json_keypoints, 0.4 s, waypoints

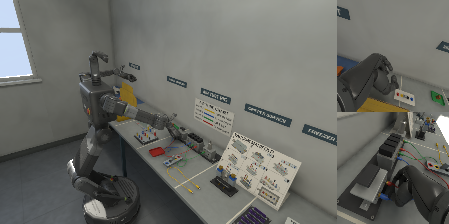R 553 -277 33, 42 9 -90, 3 -100 -8, 0, tips 18 37 106, 18 57 108, 6 45 63, -10 43 56, -22 42 51. L 514 446 370, 39 -66 -64, -86 -50 -1, 7, tips 18 -31 107, 18 -63 108, 6 -43 74, -10 -41 66, -21 -39 60. Base. Camera -371 -1340 924, 55 73 -41, 81 -59 3
{"right": {"points": [502.2, -287.1, 141.0, 552.9, -266.6, 33.8, 553.4, -286.5, 32.1], "thumb": [17.7, 36.8, 105.8], "index": [18.4, 56.6, 108.4], "middle": [6.3, 44.6, 63.1], "ring": [-9.8, 43.1, 55.8], "little": [-21.8, 41.7, 50.6]}, "left": {"points": [466.9, 525.7, 446.6, 502.2, 439.0, 370.3, 525.9, 452.8, 370.4], "thumb": [17.8, -30.8, 106.6], "index": [17.6, -63.4, 107.9], "middle": [6.4, -43.2, 73.8], "ring": [-9.8, -40.7, 65.5], "little": [-21.4, -39.0, 59.8]}, "base": [0.0, 0.0, 0.000]}

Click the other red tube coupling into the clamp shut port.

{"right": {"points": [503.2, -286.3, 144.1, 554.5, -264.9, 37.3, 555.2, -285.2, 35.5], "thumb": [22.1, 63.2, 85.6], "index": [25.6, 29.1, 85.8], "middle": [6.3, 44.6, 63.0], "ring": [-9.9, 43.3, 55.6], "little": [-21.5, 41.7, 50.6]}, "left": {"points": [467.4, 525.8, 446.3, 502.6, 439.0, 370.0, 526.5, 453.0, 370.2], "thumb": [17.9, -30.8, 106.6], "index": [17.3, -63.4, 107.9], "middle": [6.4, -43.3, 74.0], "ring": [-9.8, -40.7, 65.7], "little": [-21.1, -39.0, 59.8]}}
